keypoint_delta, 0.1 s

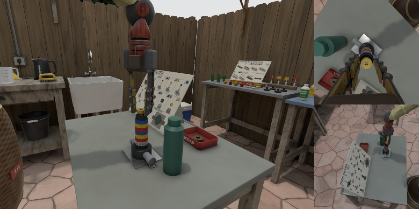R -50 159 520, 0 100 0, -96 0 29, 38. Base. Camera 338, 1 27 96, 100 -2 0

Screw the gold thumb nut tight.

R500500500502499530500499471 B500500500
